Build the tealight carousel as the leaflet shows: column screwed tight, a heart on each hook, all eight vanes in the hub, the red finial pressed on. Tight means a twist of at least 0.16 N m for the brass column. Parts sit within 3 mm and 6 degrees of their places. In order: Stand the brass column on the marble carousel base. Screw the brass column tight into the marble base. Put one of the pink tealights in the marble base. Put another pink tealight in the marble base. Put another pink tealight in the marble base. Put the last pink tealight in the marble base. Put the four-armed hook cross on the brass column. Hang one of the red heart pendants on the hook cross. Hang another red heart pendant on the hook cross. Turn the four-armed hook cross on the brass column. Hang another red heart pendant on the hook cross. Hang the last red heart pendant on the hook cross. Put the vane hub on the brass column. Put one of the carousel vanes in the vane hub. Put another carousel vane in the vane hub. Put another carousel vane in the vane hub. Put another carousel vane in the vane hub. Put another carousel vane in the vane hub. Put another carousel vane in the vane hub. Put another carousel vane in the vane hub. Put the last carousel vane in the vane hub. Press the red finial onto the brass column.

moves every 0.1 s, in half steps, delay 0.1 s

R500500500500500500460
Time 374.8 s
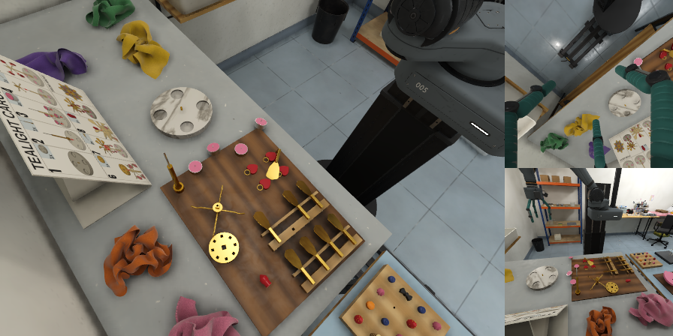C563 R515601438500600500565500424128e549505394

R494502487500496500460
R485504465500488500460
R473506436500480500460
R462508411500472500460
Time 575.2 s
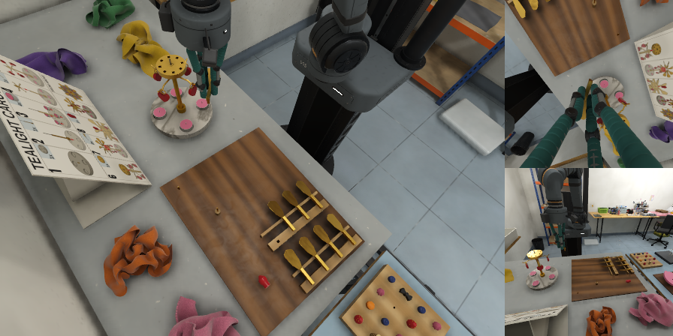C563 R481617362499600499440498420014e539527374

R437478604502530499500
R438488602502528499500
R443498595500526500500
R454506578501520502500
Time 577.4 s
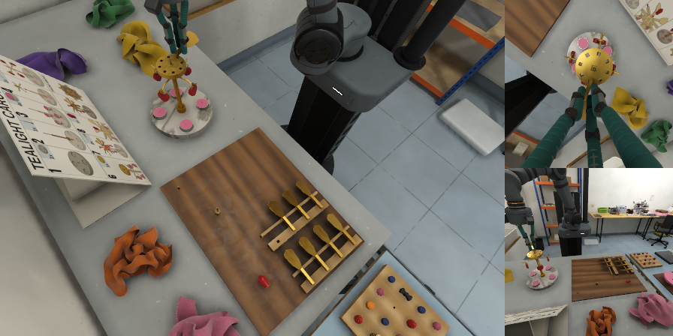C563 R462620396499600500417499444014e519530387

R500508500
hold
hold
hold
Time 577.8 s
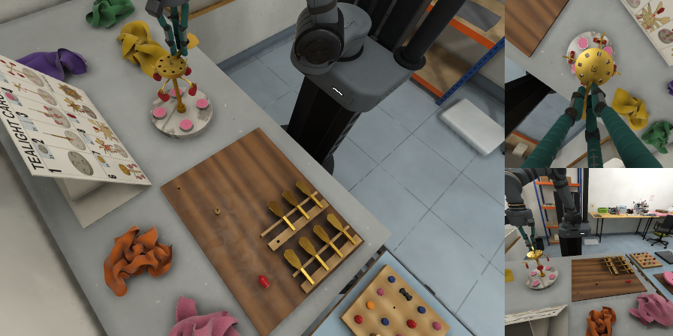C563 R462622396499600500417499444014e519530387

R500500500500500500510
R500500500500500500507
hold
hold
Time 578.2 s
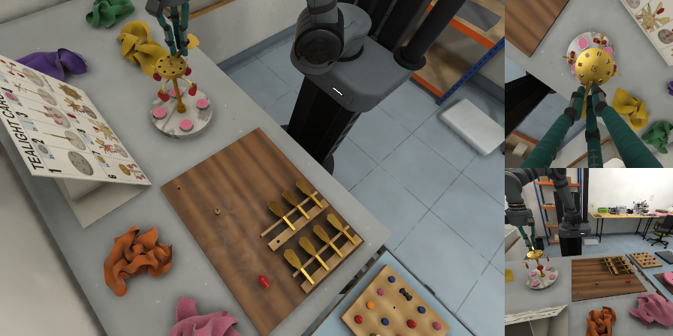C563 R462622396499600500417499444019e519530387

R500496500
R500478500
R502460499500498500507
R508462488500494500500
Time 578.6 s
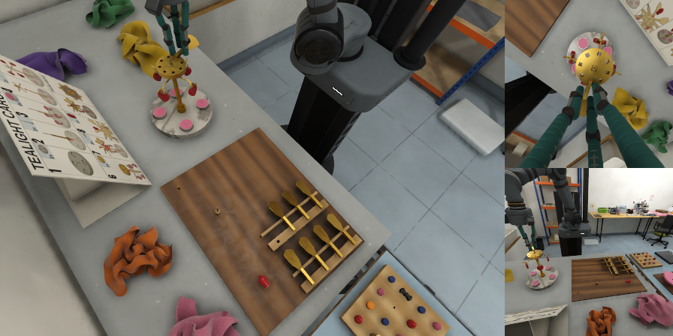C563 R462620396499600500417499444021e520530387

R519474476502486499500
R537488449502470499500
R556498424499456498500
R567504409499448498500
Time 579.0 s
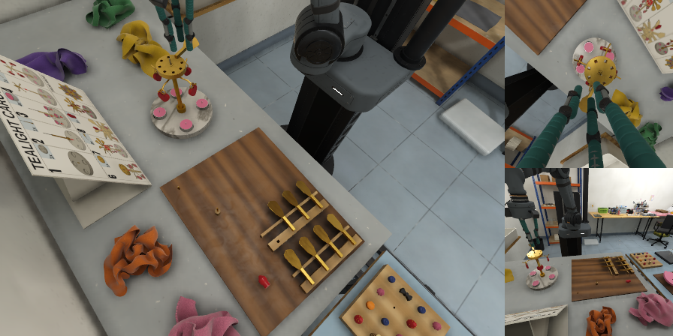C563 R466614390499600501425500434029e526528385

R571510405502444499500
R572520403502442499500e559496461
R570528407499442498500
R570536407499442498500
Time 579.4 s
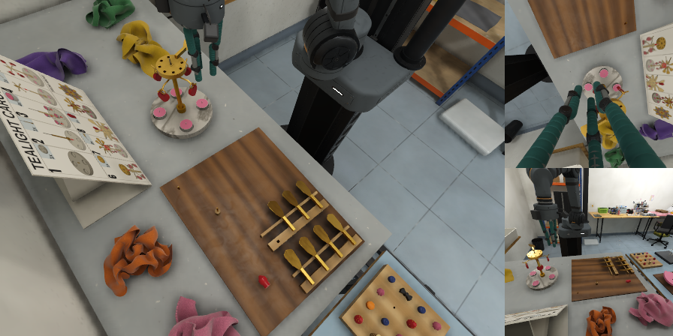C563 R482616369499600501459500409029e540526377

R567542409500442500500
R567544409500444500500
R568544408499442498500
R567544409499442498500
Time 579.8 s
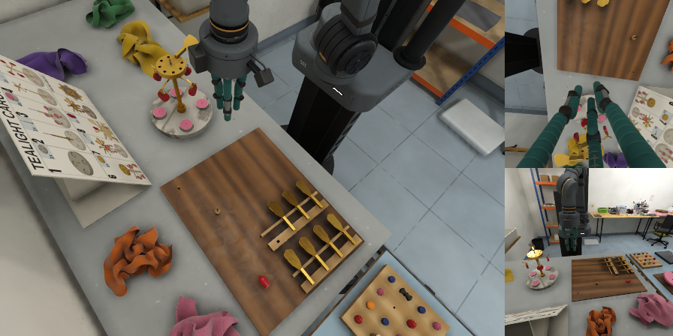C563 R497625349499600501503501400028e547526370

R567546409499442498500
R568546408499444498500
R567546407497444500500
R564544409497442500500
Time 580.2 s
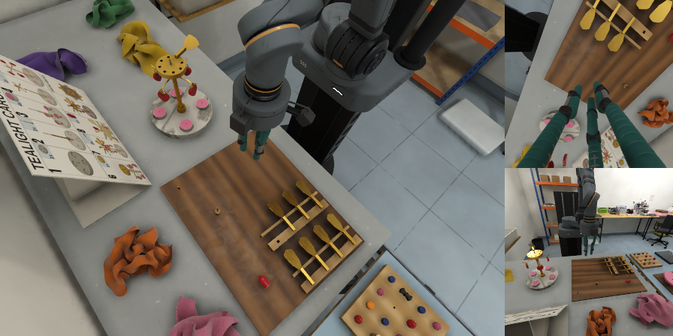C563 R512635328500600501546501411029e549528360

R565544411497442500500
R562544411497444500500
R559542413497448500500
R550542427497456500500
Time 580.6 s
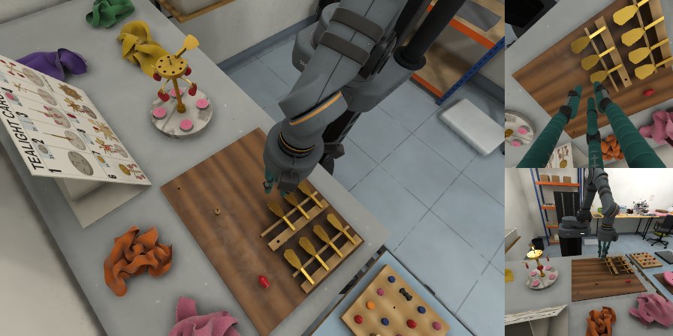C563 R527646308499600501580501440028e552533346

R538540446497466500500
R520534469496482498500
R507528486496494498500
R497516497
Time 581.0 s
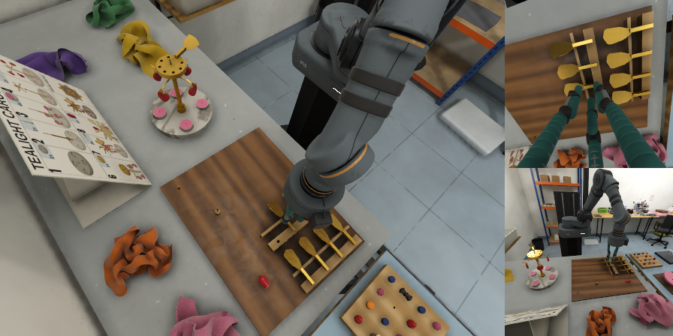C563 R537656296500600500593501463029e554540334

hold
R497500500500500500500
hold
hold
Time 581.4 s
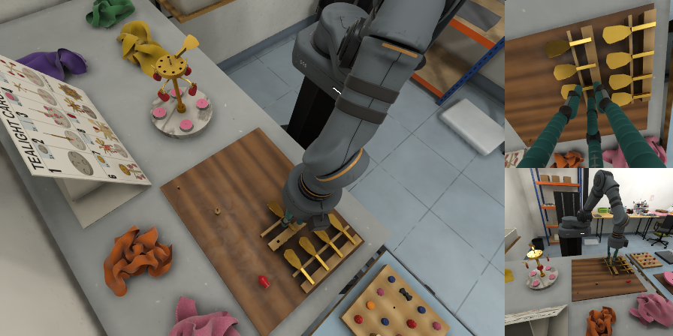C563 R536657296500600500593500463029e554540334

R500510500
R500522503
R500528503
R498526501500500503500
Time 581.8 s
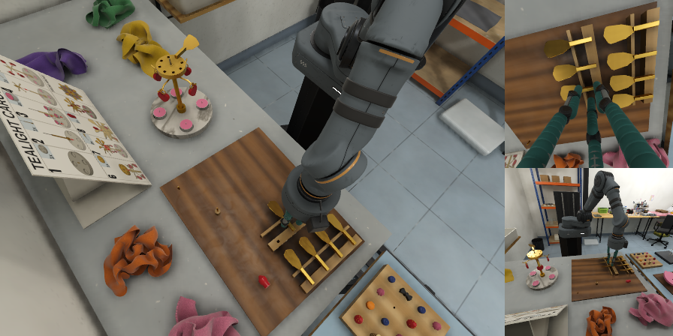C563 R536659296500600500593500463029e553541333

R500522500
R500518500
hold
R500502500
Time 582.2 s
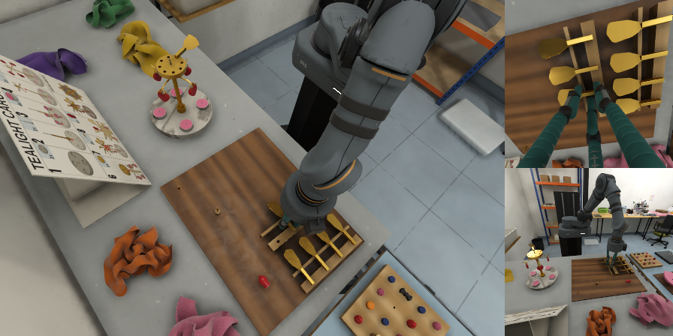C563 R536664296499600500593501463029e552544330

hold
R500502500500500500480
hold
hold
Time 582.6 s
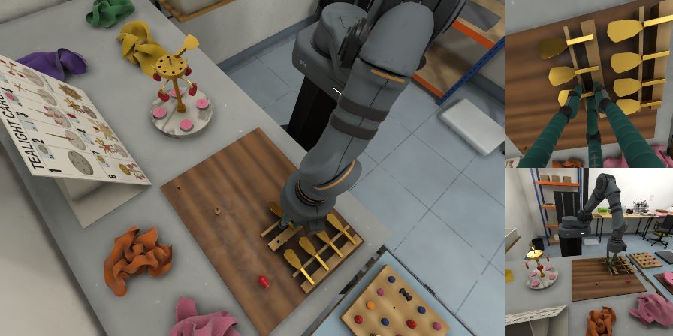C563 R536665296499600500593501463026e552544330

hold
hold
hold
hold
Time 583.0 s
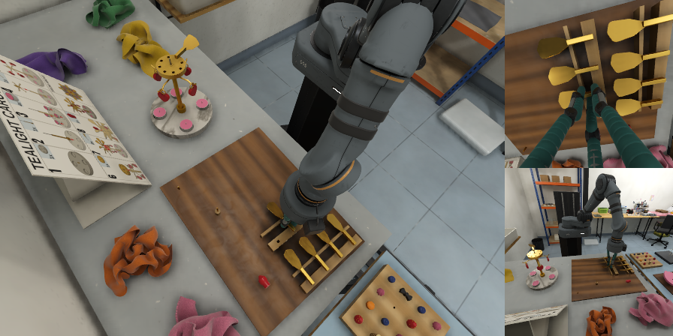C563 R536665296499600500593501463015e552544330

hold
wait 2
R500482500
R498464501500504500500
R489458512500516500500
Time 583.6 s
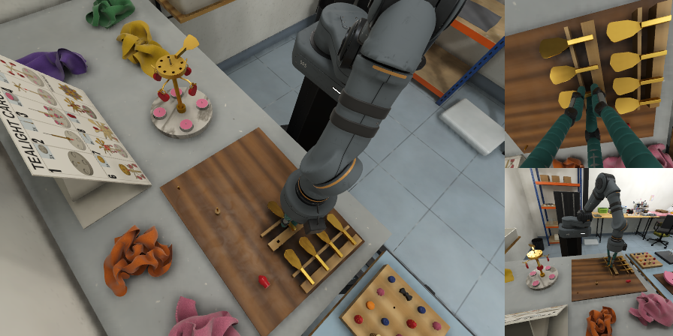C563 R536661296499600500593501462015e553542332

R476464527499532498500e498480534
R456464544499558498500e490480540
R442462559502578499500
R433460569503588500500
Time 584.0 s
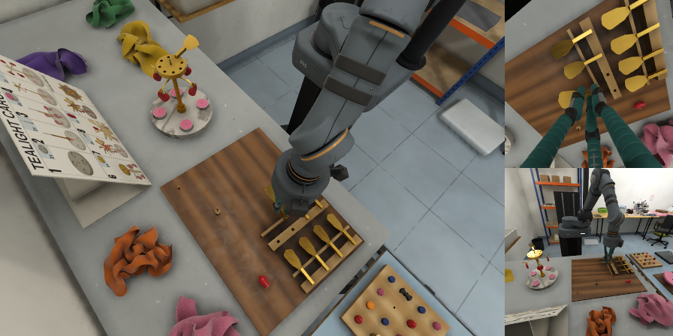C563 R529653303499600499575500434015e552538339

R429458570501594502500
R429458570501596502500
R430458572503594500500
R432458571503592500500
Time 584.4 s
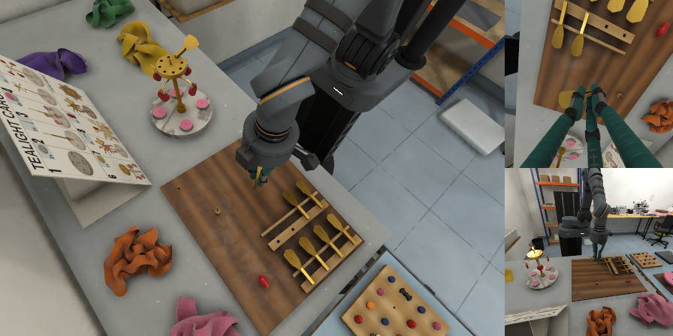C563 R513644319499600500513500401015e548533350

R429458570501594502500
R429458570501594502500
R429458570501594502500
R429458570501594502500
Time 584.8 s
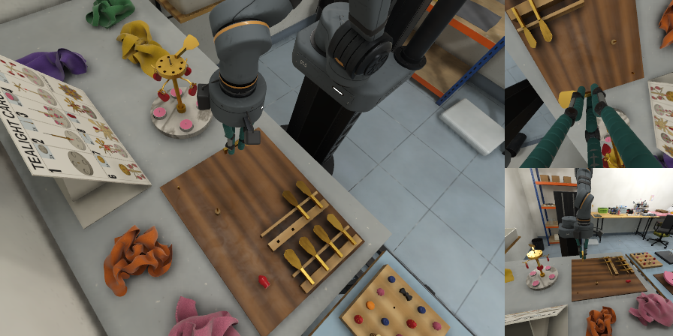C563 R498634335499600500444500417015e543530360

R430458569501594502500
R430458569501594502500
R429458570501594502500
R429458570501594502500
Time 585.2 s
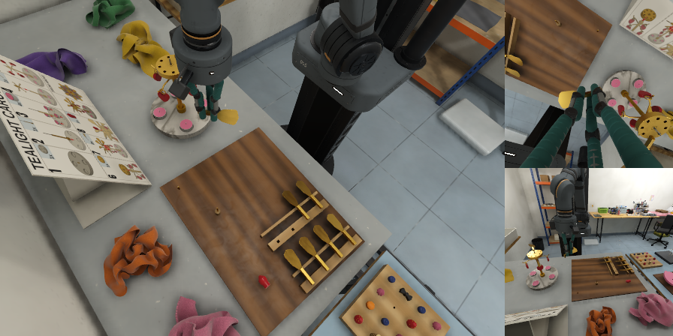C563 R482625350499600501403499476015e537530367

R429460570501592502500
R436462564500584503500
R444466557500576503500
R455480545501562502500
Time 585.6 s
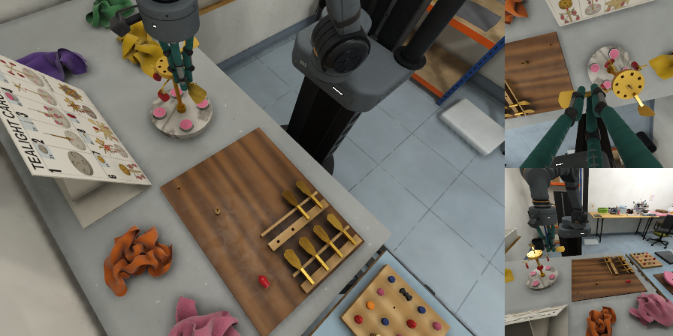C563 R467616366499600502410498543015e527531372

R465494533501544502500
R479510518501524502500
R492520507501512502500
R498516501
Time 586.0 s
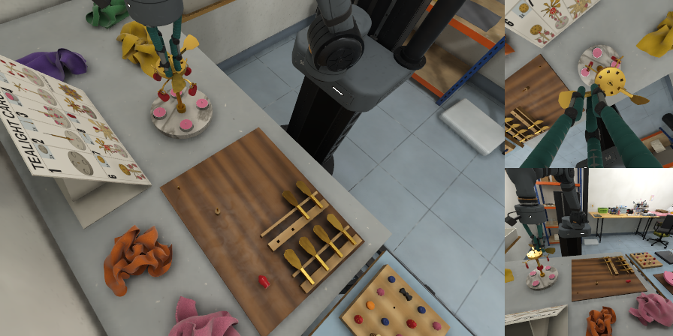C563 R461615372499600503426498567015e521533375

hold
hold
hold
hold
R500502497502500499500
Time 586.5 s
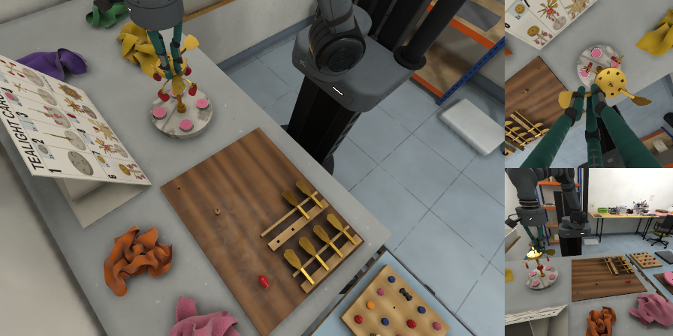C563 R461617372499600503427497568015e520533375

R499506498
R499508498
R500510500
R500510500
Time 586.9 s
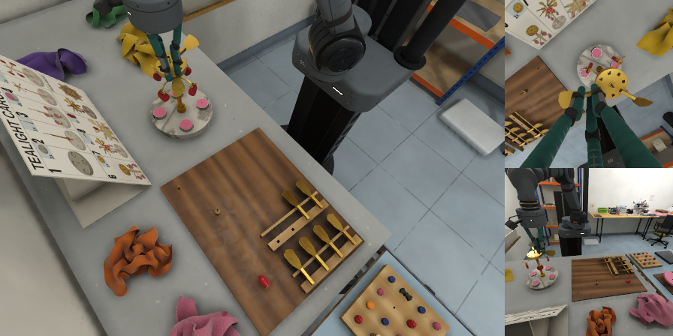C563 R461618372499600504427497568015e520534375

R500510500
R500512500
R500498500
hold
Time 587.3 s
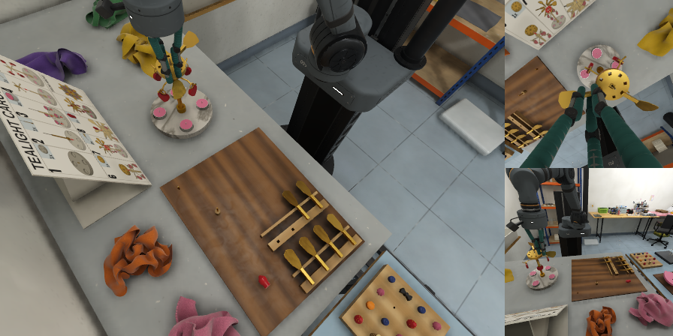C563 R461619372499600504427496568015e520534374

R498500501
hold
hold
hold
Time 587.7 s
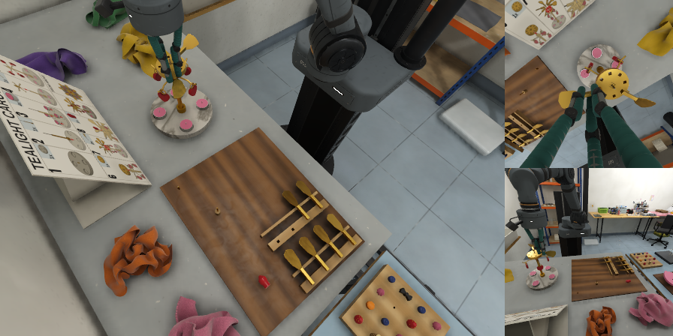C563 R461619372499600504427497568015e520534375

hold
R501498502503498500500
R503496503
R503498500501498502500
hold
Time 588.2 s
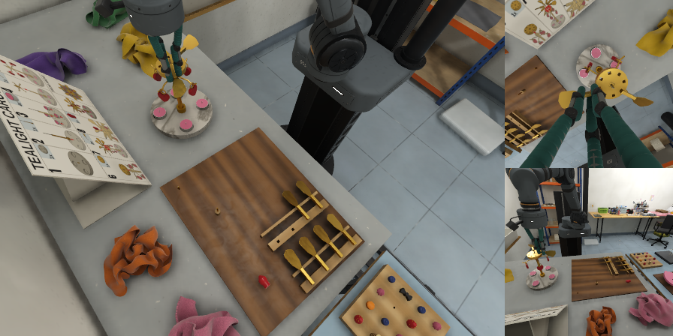C563 R461619372499600505426496567015e520533374

R500504500
R500508500
R500510500
R500510500
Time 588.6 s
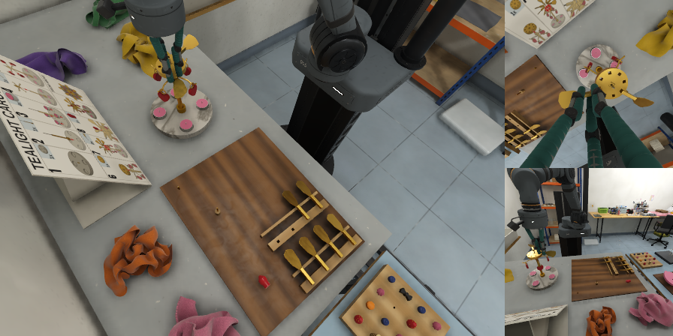C563 R461620372499600505426495567015e520534374

R500508500
R500508500
R500510500
R500508500
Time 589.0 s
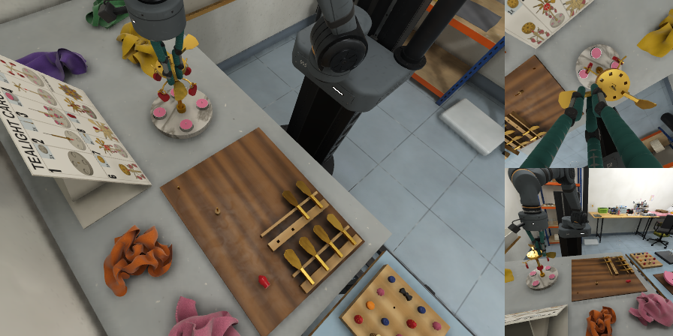C563 R461622372499600505426495567015e520534374

hold
R500500500
hold
hold
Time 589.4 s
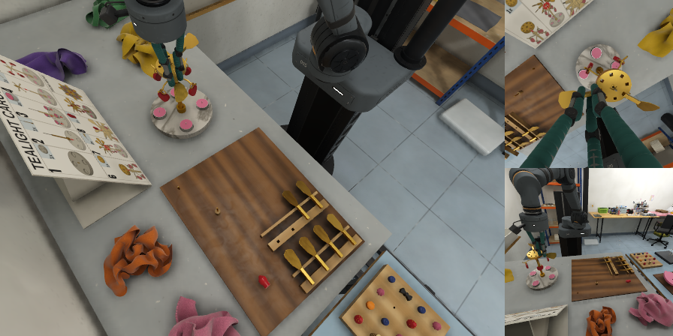C563 R461622372498600505426495567015e520534374

hold
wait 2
R498500501500500500510
R498500501500500500507
hold
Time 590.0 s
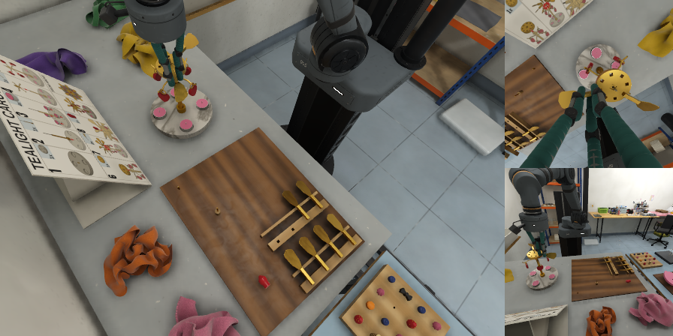C563 R461622372499600505426495567016e520534374

hold
R500498500
R502482499
R502462496500500500506
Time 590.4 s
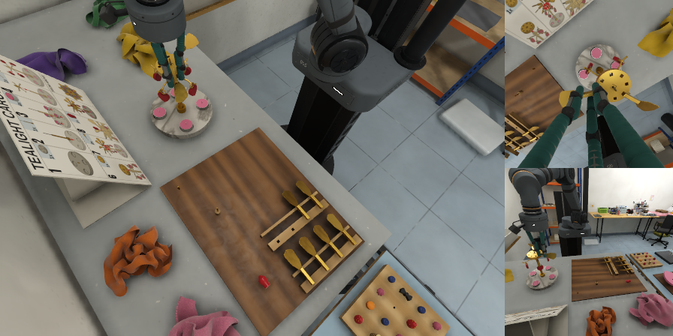C563 R461622372499600505426495567022e520534374

R511460491499494498500
R521472482499484498500
R545486463500464497500
R569496442500446497500
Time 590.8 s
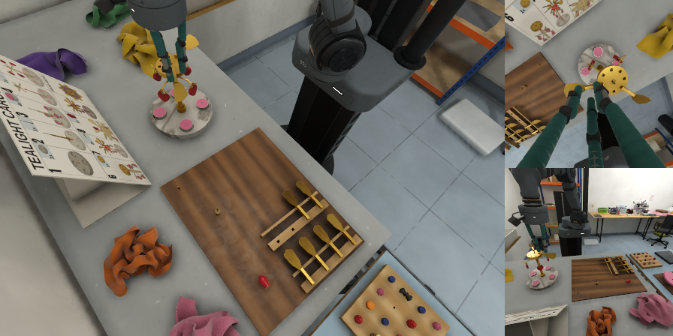C563 R464614369498600505420496560028e526531373

R585506428500434497500
R593514424500428497500
R590526426499428496500
R588536428499426496500
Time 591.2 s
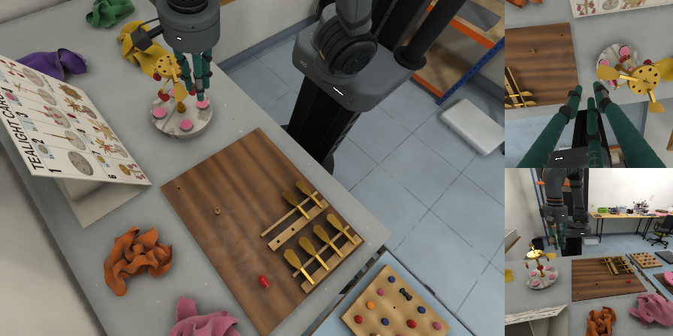C563 R481616355498600504402497519028e538528369

R588544428499426496500
R587548429500428497500
R585550430499428498500
R584550429497428497500
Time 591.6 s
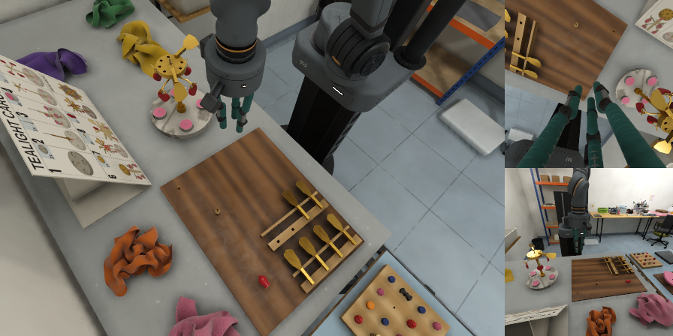C563 R500625339498600503407500463028e549528365

R584550429497428497500
R584550429499428498500
R587550429499426498500
R585548430496428498500
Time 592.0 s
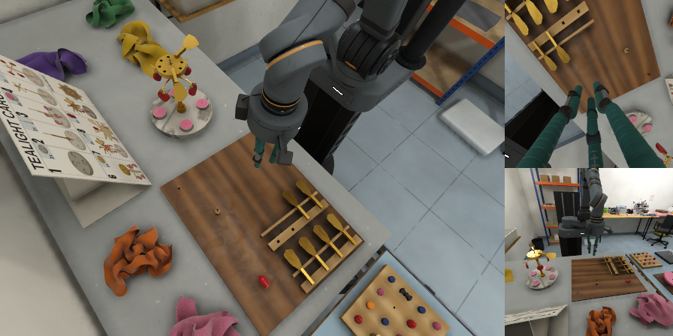C563 R522638321498600502447501415028e556530354

R582548430496428498500
R577548433497432500500
R565546443497444500500
R551542455499456498500
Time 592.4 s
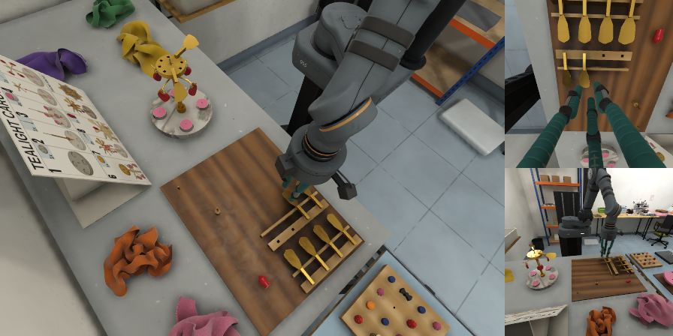C563 R540649307498600501498501400028e562534343

R527536473497474497500
R509530489496490498500
R500518497
hold
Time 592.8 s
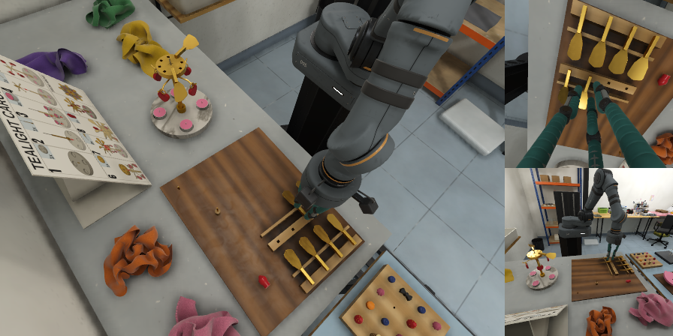C563 R545656302499600500515500401028e562537338

hold
R498500501
hold
hold
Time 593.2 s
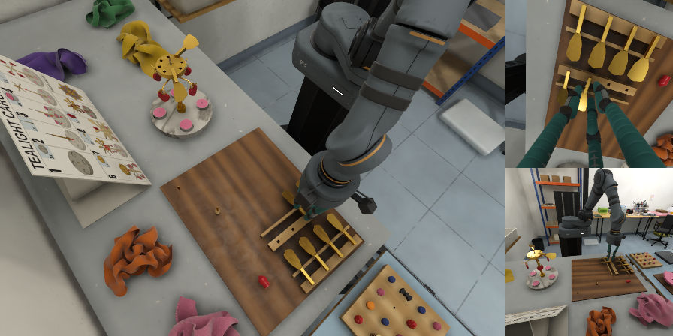C563 R545657302499600499515499401028e562537338

R497510503
R494522502
R496528501502502499500
R498526501
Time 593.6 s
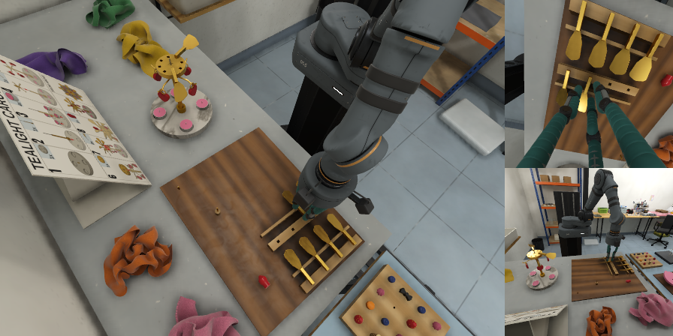C563 R545659302499600499515499401028e561539337

R500522500
R500518500
hold
R500502500
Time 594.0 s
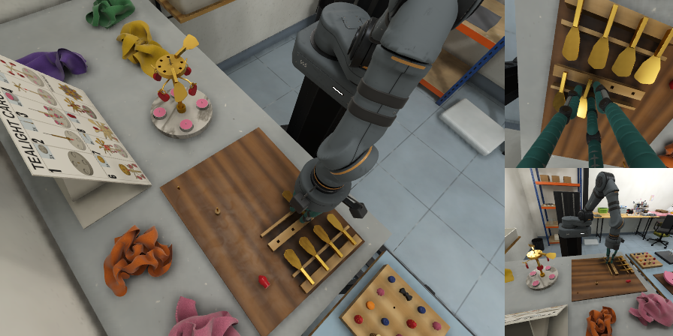C563 R545664302500600500514500401028e559541333

hold
R500500500500500500480
hold
hold
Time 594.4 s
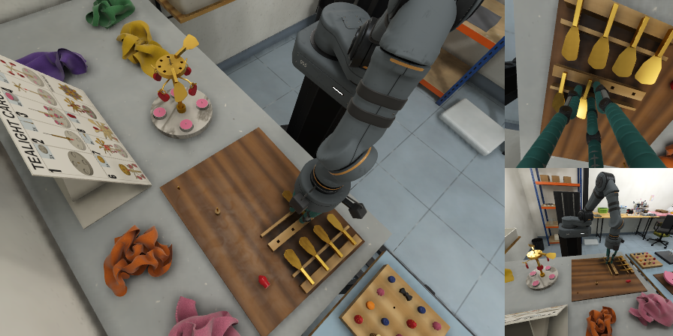C563 R545665302500600500514500401027e559542333

hold
R499500498
hold
hold
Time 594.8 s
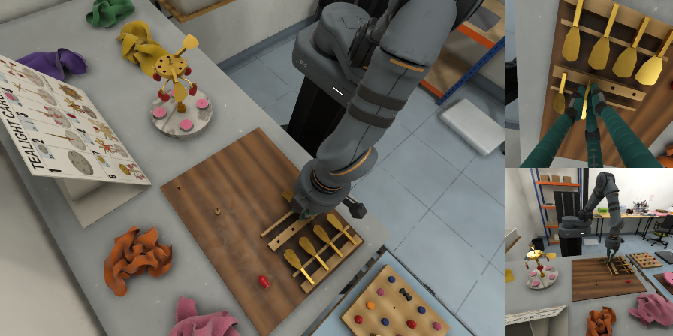C563 R545665302500600500514500401015e559542333

hold
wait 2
R499482498
R497464500
R486458512
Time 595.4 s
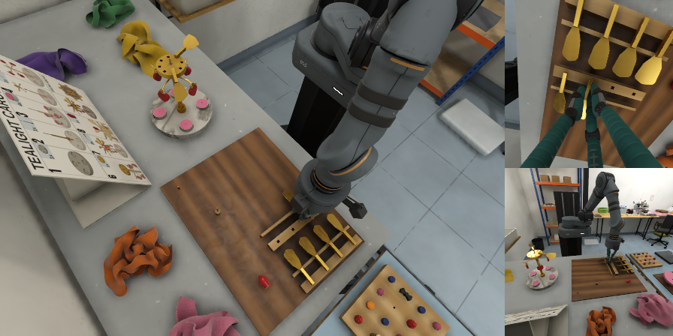C563 R545663302500600500514500401014e559541334

R475458530500502500500
R456456547500504500500
R438450563503506500500
R430446572503508500500e483474563
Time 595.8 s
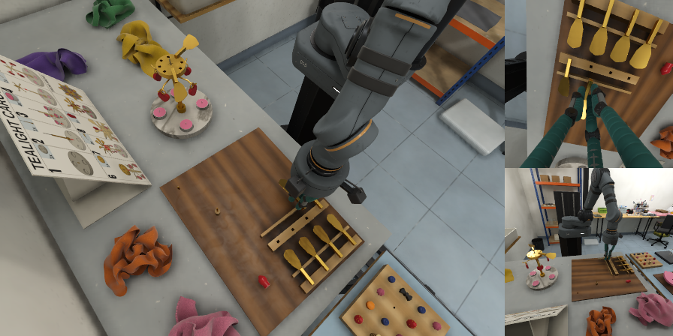C563 R539653308499600499512499401014e558534343

R427444577503508500500e486476563
R428446576504508499500
R427446575504508499500
R424446574503508500500
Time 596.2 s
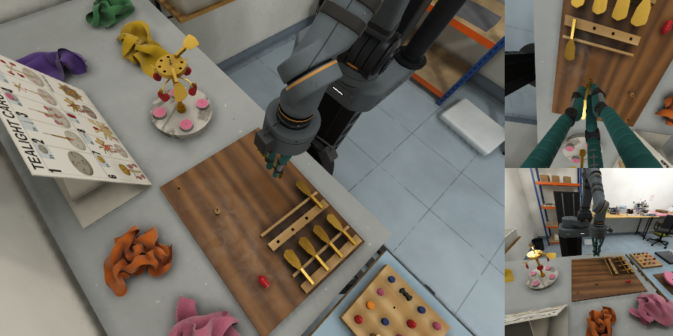C563 R523641324499600499506499400014e555528358

R424444577503508500500
R426444576503506500500
R426444576503506500500
R424444577503508500500
